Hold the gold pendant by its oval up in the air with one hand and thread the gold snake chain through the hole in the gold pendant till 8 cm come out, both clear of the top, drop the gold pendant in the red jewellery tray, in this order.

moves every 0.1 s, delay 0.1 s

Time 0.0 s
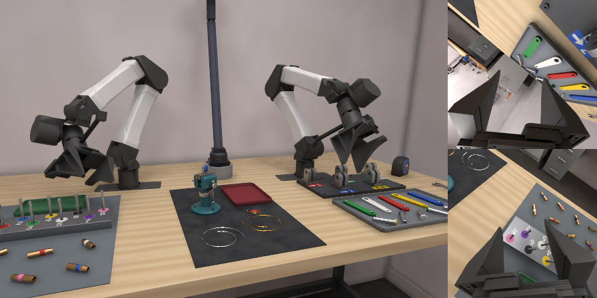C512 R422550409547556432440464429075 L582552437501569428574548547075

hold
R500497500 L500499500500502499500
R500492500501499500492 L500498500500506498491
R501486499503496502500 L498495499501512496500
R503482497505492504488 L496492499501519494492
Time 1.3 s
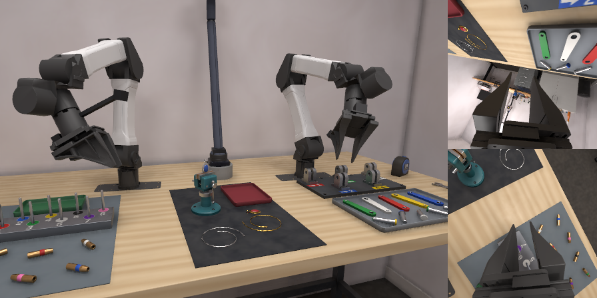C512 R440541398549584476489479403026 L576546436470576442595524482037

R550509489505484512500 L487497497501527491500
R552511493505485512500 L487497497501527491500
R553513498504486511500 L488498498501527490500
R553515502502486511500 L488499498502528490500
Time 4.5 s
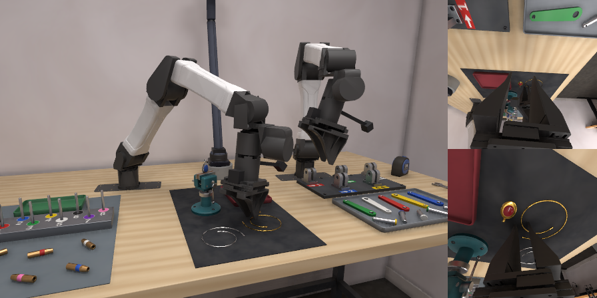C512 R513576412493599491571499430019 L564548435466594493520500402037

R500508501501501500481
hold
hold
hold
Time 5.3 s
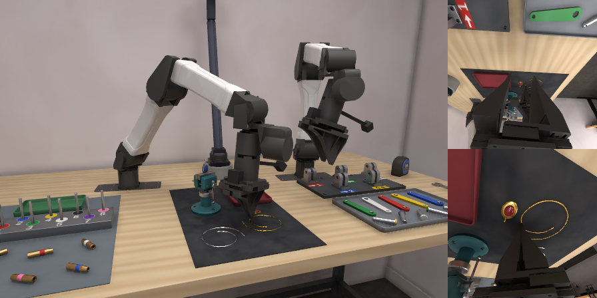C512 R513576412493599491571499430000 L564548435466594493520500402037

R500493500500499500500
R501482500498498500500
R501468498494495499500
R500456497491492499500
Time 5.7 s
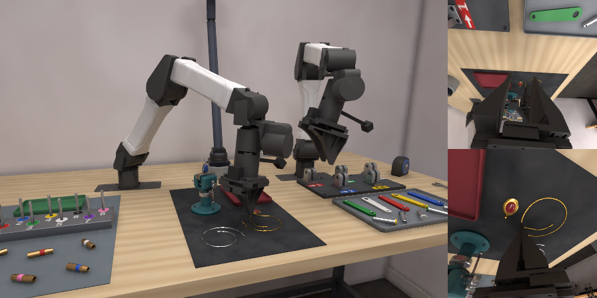C512 R513573412492599490572499431000 L564548435466594493520500402037

R500448497487488499500
R499445497485486499500
R497445498484485500500
R494446498484485500500
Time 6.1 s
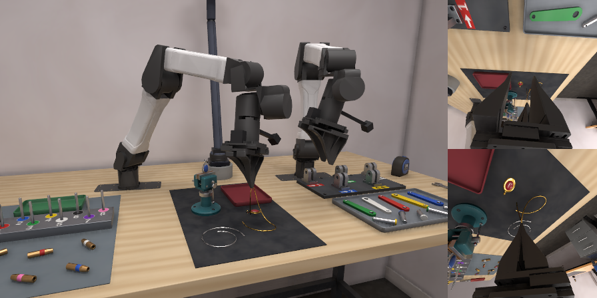C512 R513554411496596472583487445000 L564548435466594493520500402037

R492446497484485500500
R491445497483484500500
R491444496482484500500 L495501498
R489445496482483500500 L488504495
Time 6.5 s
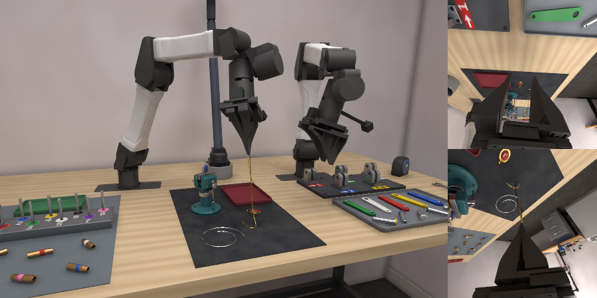C512 R510534409504587452592478467000 L564548435466594493520500402037

R488445496481483500500 L476508491
R488447496481483500500 L467512487
R487448496481482500500 L459516486
R485449496480481500500 L455518485
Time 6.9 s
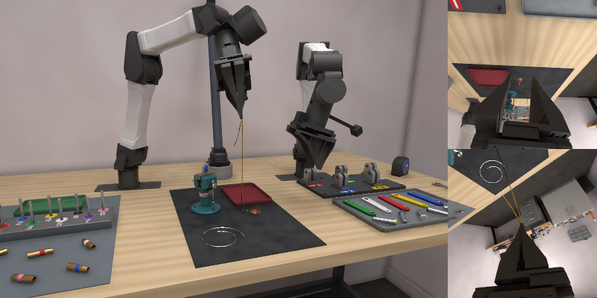C512 R506513407517573434596474496000 L553551431466594493519500402037

R484449498479480500500 L454519485
R484449498478480500500 L454520485
R483452497478480500500 L455520485
R482455496477480500500 L455521485
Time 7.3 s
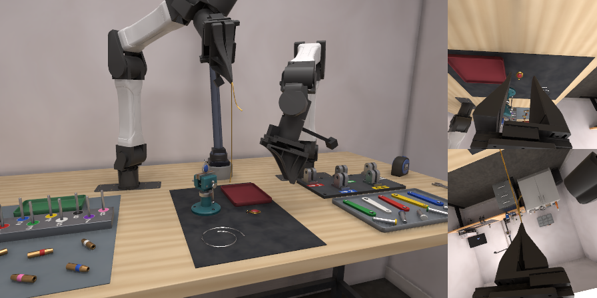C512 R500494406536553424593478529000 L535559426466594494519501402037

R482457496477479500500 L458523487
R483459497478480500500 L464524490
R482460497480482500500 L472522493
R481463497484486500500 L482516496
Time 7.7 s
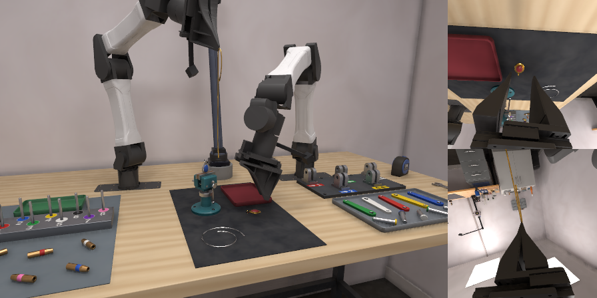C512 R493477405558531424581491558000 L520568421466594494519500402037

R481465497489490500500 L491508498
R482468497494494500500 L496503498
R486475499
R490484500
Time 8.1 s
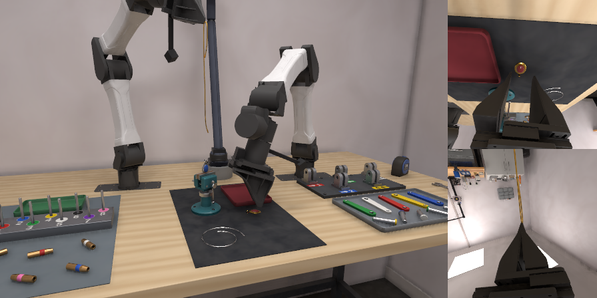C512 R486465403567522429573500568000 L517571421466594494519501402037

R495493500
hold
R500500499
hold
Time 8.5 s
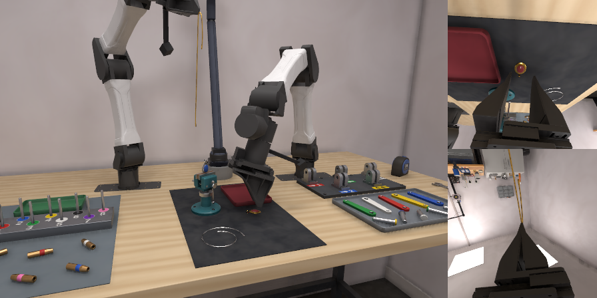C512 R484462404567521428573500568000 L517571421466594494519501402037

hold
hold
hold
hold
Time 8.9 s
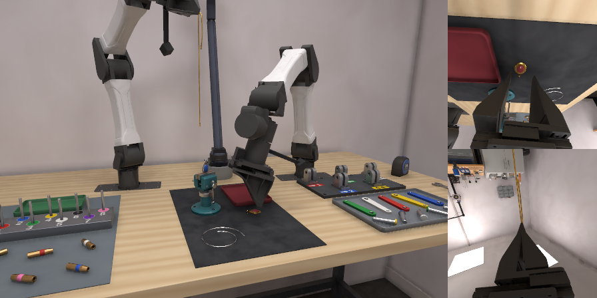C512 R484462403567521428573499568000 L517571421466594494519501402037

hold
hold
hold
hold
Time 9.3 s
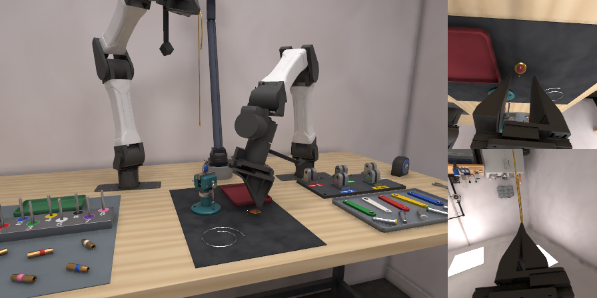C512 R484462403567521428573499568000 L517571421466594494519501402037

hold
hold
hold
hold
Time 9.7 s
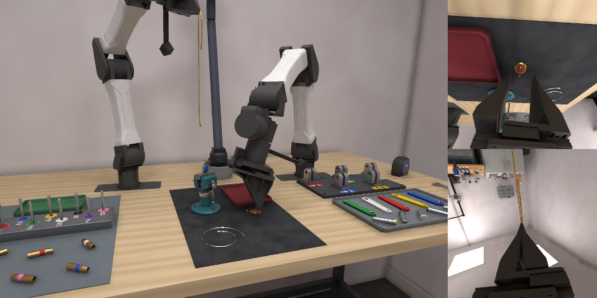C512 R484462403567521428573499568000 L517571421466594494519501402037

hold
hold
hold
hold
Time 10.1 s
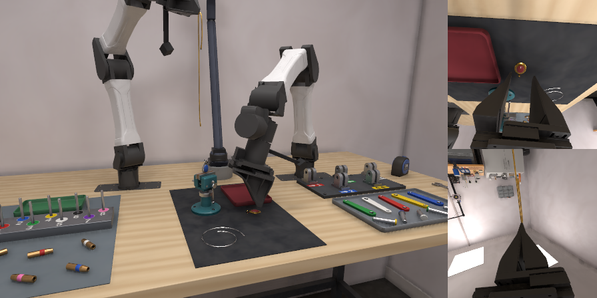C512 R484462403567521428573499568000 L517571421466594494519501402037

hold
hold
hold
hold
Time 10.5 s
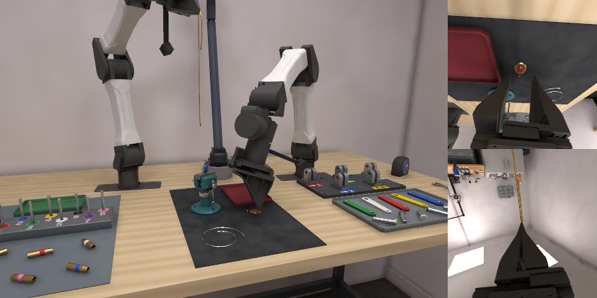C512 R484462403567521428573499568000 L517571421466594494519501402037

hold
L498501498499500500497
L497503499500499501500
L497507500502498501500
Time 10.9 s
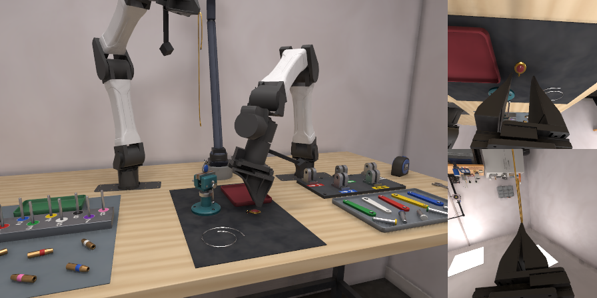C512 R484462403567521428573499568000 L517570421466594494519500402034

L496511503504497502500
L495513505504497503500
L496513503
L498512501
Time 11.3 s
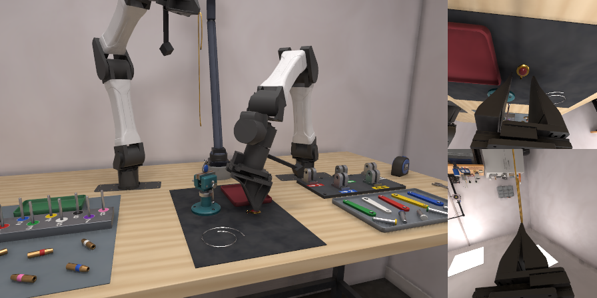C512 R484462403567521428573500568000 L515574422463593496523505403034

L500511500501499500500
L501508500
L500507501
L500507501501500500482
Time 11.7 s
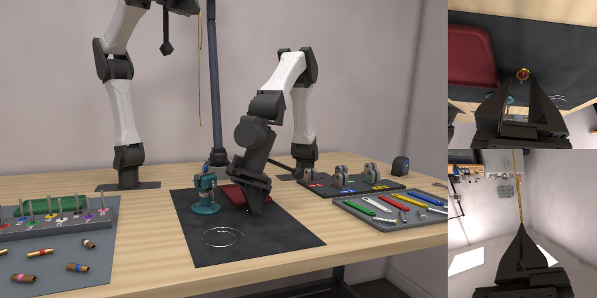C512 R484462403567521428573500568000 L515576421463593496523505403034

hold
hold
L502508498500499499493
hold
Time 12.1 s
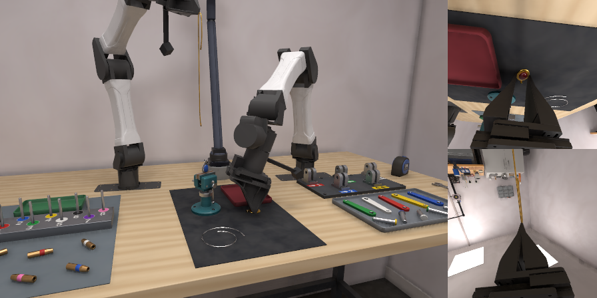C512 R484462403567521428573500568000 L515576422463593497523506403020

hold
L501505499
L502502499
L504496498498500500500
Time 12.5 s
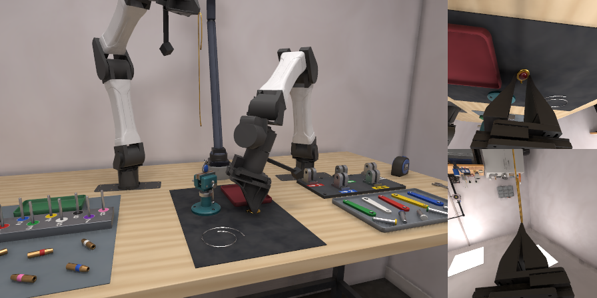C512 R484462403567521428573500568000 L515576422463593496523506403020

L505489497494501500500
L505483495487503501500
L503479492480505503500
L500477490475507504500
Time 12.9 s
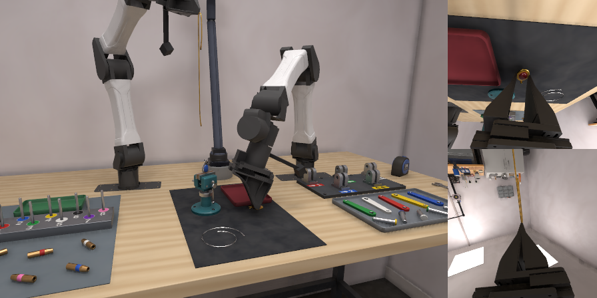C512 R484462403567521428573499568000 L516572421462592488520496402020

L496477489473508504500
L492478489474508503500
L489477488473507503500
L486476487473507503500
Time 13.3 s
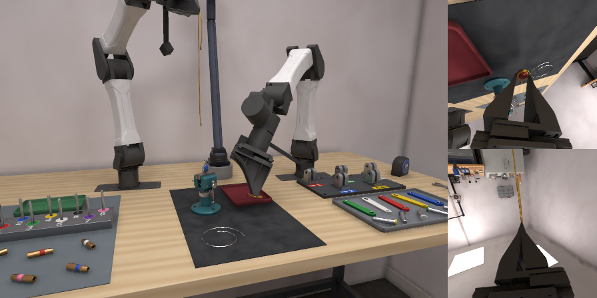C512 R484462403567521428573500568000 L515564417455582464513466407020

L483476486473508504500
L480475485473508504500
L479474485473508504500
L478473486473508503500
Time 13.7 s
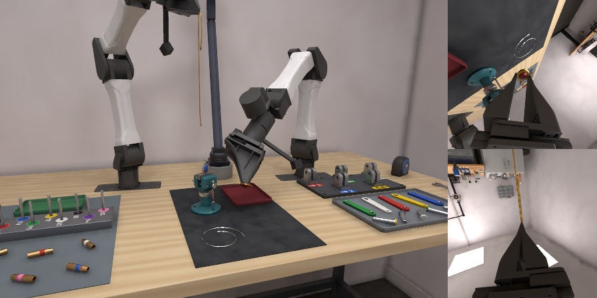C512 R484462403567521428573500568000 L507554411445560441506433426020

L478473486473508503500
L477474487473507504500
L477476487473507504500
L478479489473508503500
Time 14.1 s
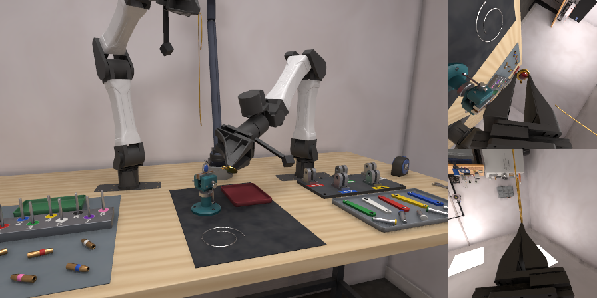C512 R484462403567521428573500568000 L499545406437536431504413451020

L480478490473508503500
L482478492473507503500
L484477494473508503500
L487479497474508503500
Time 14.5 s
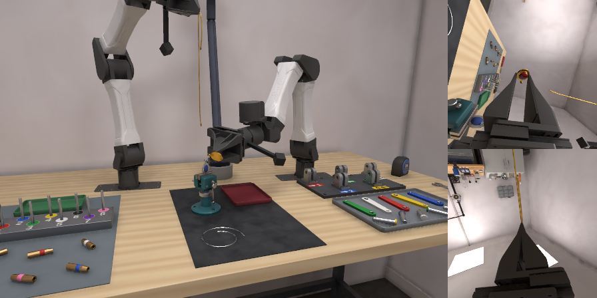C512 R484462403567521428573500568000 L491535402429503430507401489020

L490481499476508503500
L495486499482505502500
L498489498487503502500
L498493500493502501500
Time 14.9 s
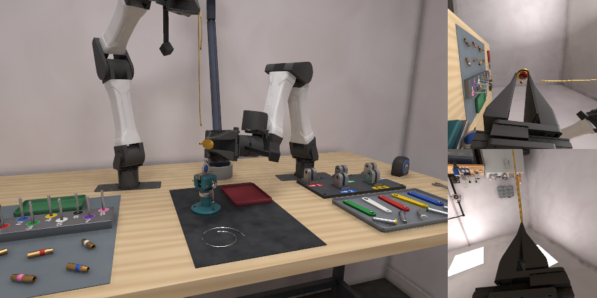C512 R484462403567521428573500568000 L488529401423483438510402515020

hold
hold
hold
L500496499
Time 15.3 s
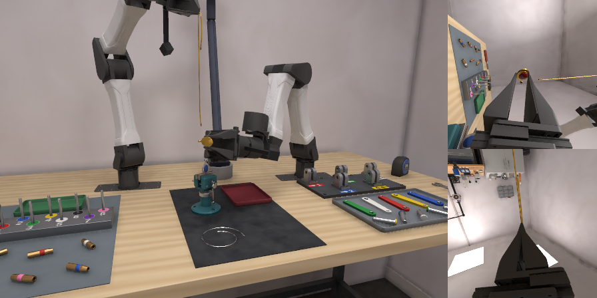C512 R484462403567521428573500568000 L487528401422479440511403520020

L501492499498500500500
L502488499
L503483499
L503480499
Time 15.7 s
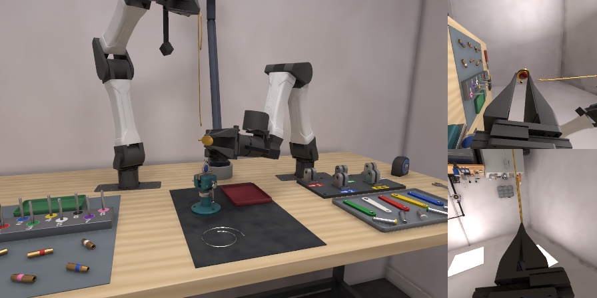C512 R484462403567521428573500568000 L488526401422480440510403520020

L502482500498499501500
L501486500
L502491499
hold
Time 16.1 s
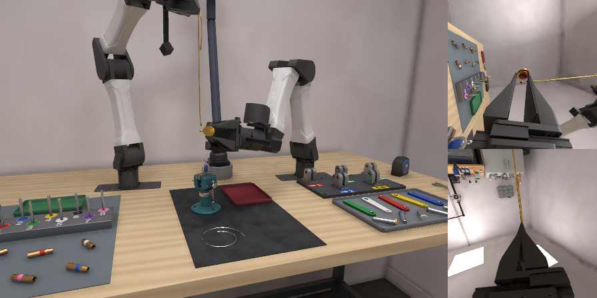C512 R484462403567521428573500568000 L488521401423479440511403521020

L500494500
hold
hold
L500494500
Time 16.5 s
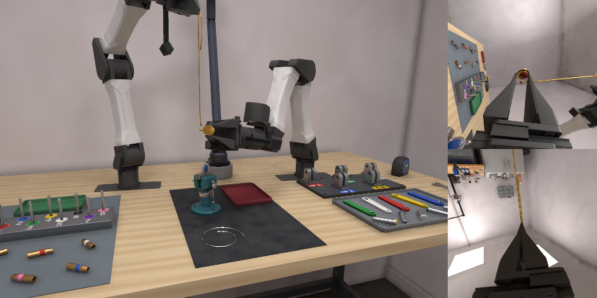C512 R484462403567521428573500568000 L488521401423479440511403521020

hold
L501492499
L501491499
L501491499
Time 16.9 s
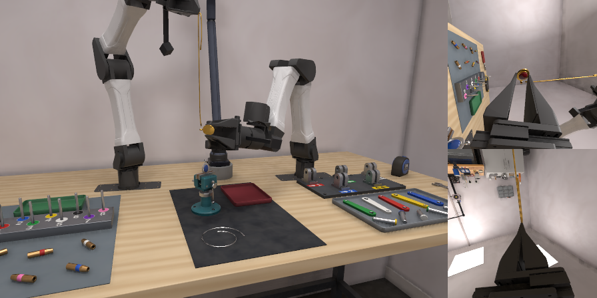C512 R484462403567521428573500568000 L488521401423479440511403520020

L500492500
L502492499
L500490500
L500489500
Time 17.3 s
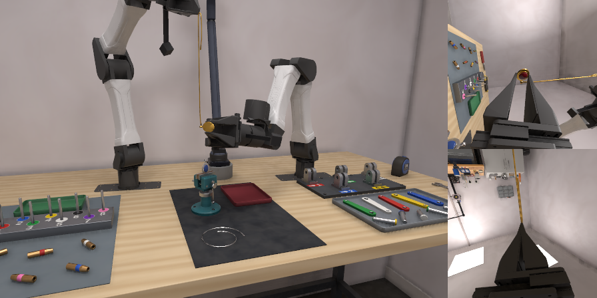C512 R484462403567521428573500568000 L488519401423479440511403520020

L501488500
L501487500
L502486499
L500486500
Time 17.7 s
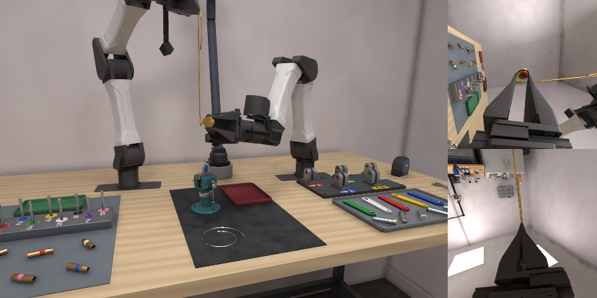C512 R484462403567521428573500568000 L488516401423479440511403521020

L500489500
L500492500
hold
hold
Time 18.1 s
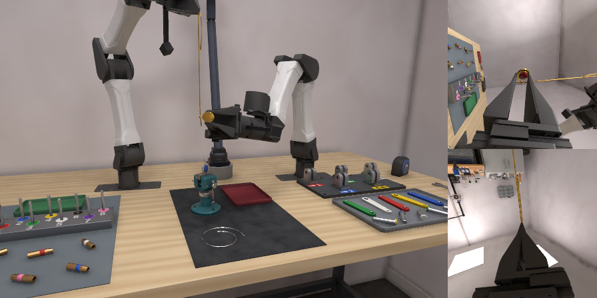C512 R484462403567521428573500568000 L488514401423479440511403521020

R500503500
R500507500501500501500 L501494500
R500514500502500502500
R500518499502500503500
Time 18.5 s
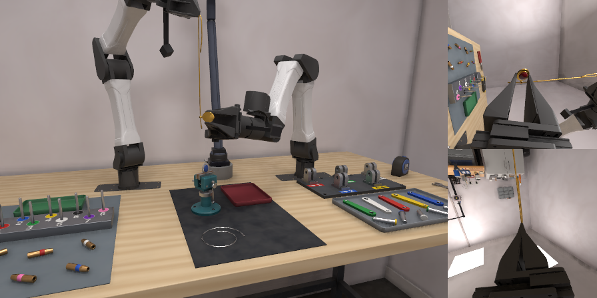C512 R484464403566522429573500568000 L488514400423479440511403521020

R499522500503500503500
R499523500503500503500
R500523501503499503500
R499524499503500503500
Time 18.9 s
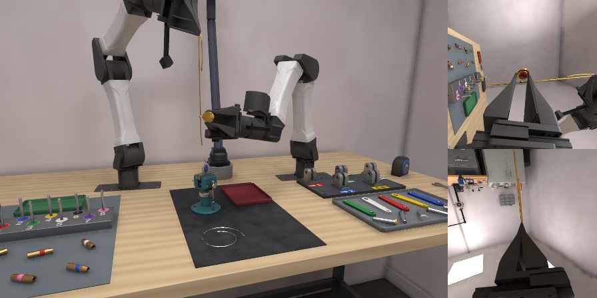C512 R484474403565529430573500568000 L488514401423479440511403521020

R500524500503500503500
R499525501503500503500
R496524502504500503500
R494524505504500504500
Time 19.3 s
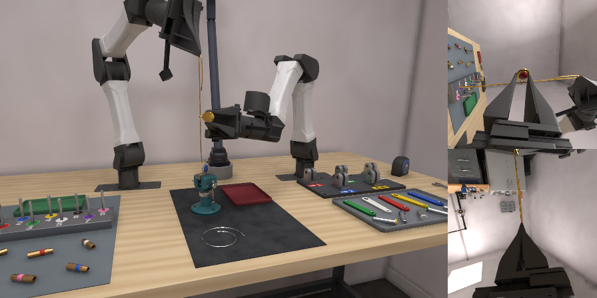C512 R484484404564536432573500568000 L488514401423479440511403521020

R491522510504500504500
R487522513505500504500
R484522516506500505500
R485524517506500505500
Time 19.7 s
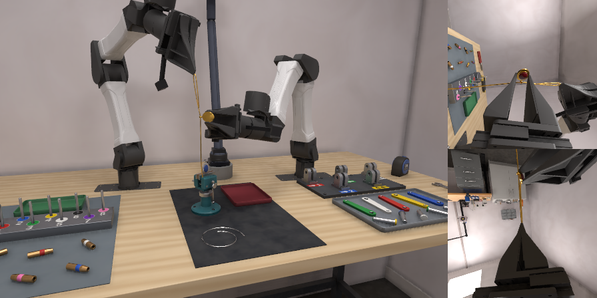C512 R481491407562542434573500568000 L488514401423479440511403521020

R485526517506500505500
R485528515506500505500
R487529513505501505500
R491531511504500504500
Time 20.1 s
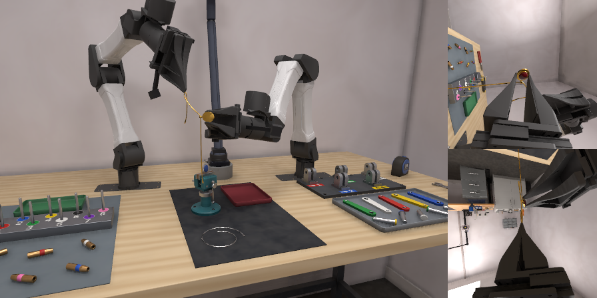C512 R475502413558552438573500569000 L488514401423479440511403521020

R494533506503500503500
R498533503503500502500
R501531500
R504527497
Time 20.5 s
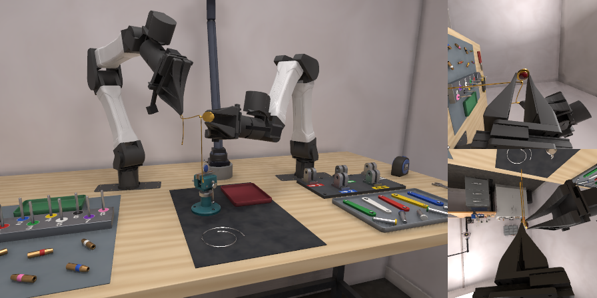C512 R473515416556558440573500568000 L488514401423479440511403521020

R504521497
R503513497
R501507498
hold
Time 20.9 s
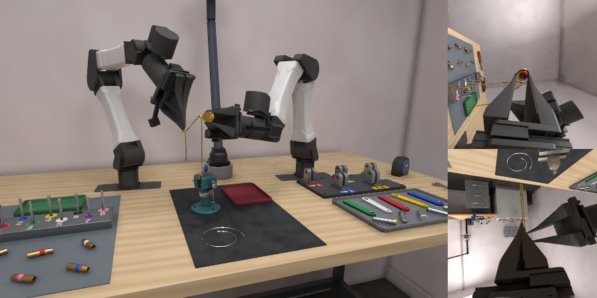C512 R474522414556558440573500568000 L488514401423479440511403521020

hold
hold
hold
hold
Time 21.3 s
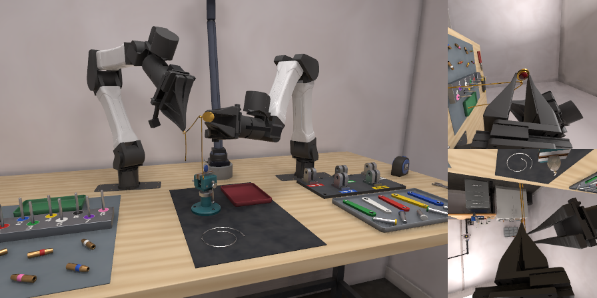C512 R474523414556558440573500568000 L488514401423479440511403521020

hold
hold
hold
hold
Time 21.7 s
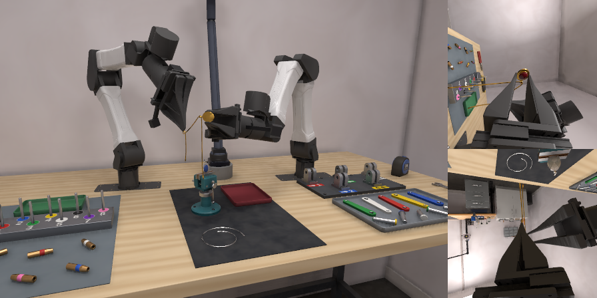C512 R474523414556558440573500568000 L488514401423479440511403521020

hold
hold
hold
hold
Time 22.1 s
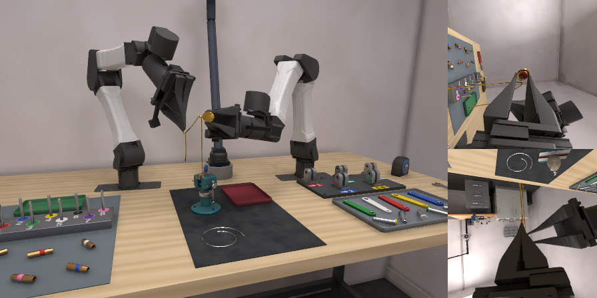C512 R474523414556558440573500568000 L488514401423479440511403521020

hold
hold
hold
hold
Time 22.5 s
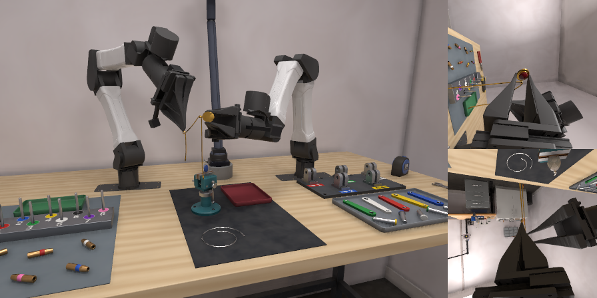C512 R474523414556558440573500568000 L488514401423479440511403521020

hold
hold
R500500500500500500524
hold
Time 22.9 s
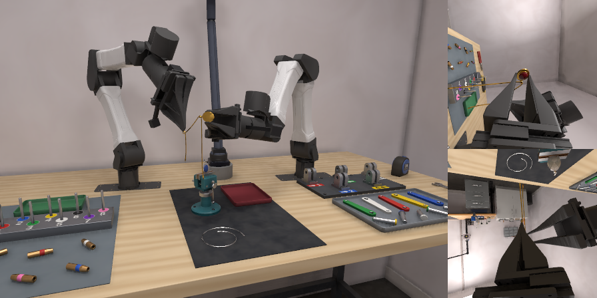C512 R474523414556558440573500568000 L488514401423479440511403521020

hold
hold
hold
hold
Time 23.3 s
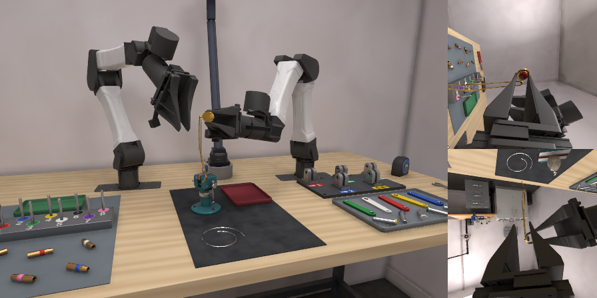C512 R474523414556558440573500568024 L488514401423479440511403521020

hold
hold
R498499503
R494497507
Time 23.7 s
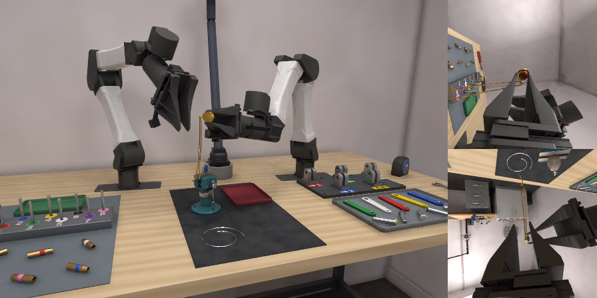C512 R474523414556558440573500568024 L488514401423479440511403521020

R488495512500501500500 L501495499501499501500
R482494516501503500506 L502495498503499502500
R476495513503506501500 L504495496506498503500
R471497507505510502512 L503496496509498504500
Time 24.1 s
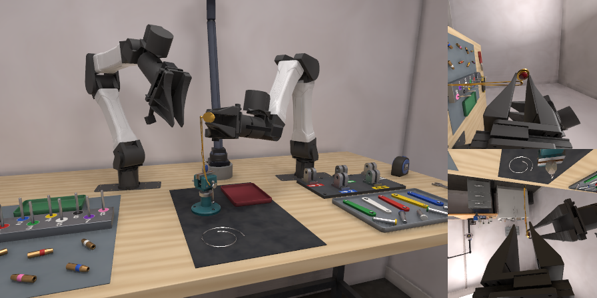C512 R469521419554558439575500566030 L489514400424480439511402517020

R466498497506514503500 L507497494513496505500
R462498488506516503503 L509498496517495506500
R460498481506515503500 L511499500520494507500
R460499478506514503500 L512501504522493508500
